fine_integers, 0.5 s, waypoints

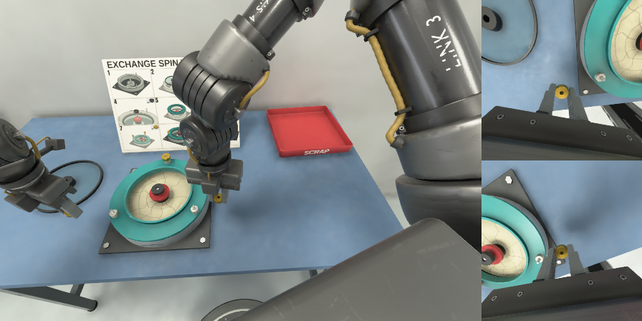R 387 -82 100, 0 1 -100, -54 -84 -1, 22. L 487 248 96, 0 -1 -100, -65 -76 1, 24. Base. Camera 121 -30 526, 62 -26 -74, -39 -92 0
38679,-8233,9962,-30096,8758,-18,2227,48696,24761,9629,29395,-10835,21,2362,0,0,0

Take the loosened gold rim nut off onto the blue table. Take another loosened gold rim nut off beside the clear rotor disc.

38430,-10000,2895,-27409,15329,15,36,49905,28550,2866,27314,-15447,19,43,1,0,0
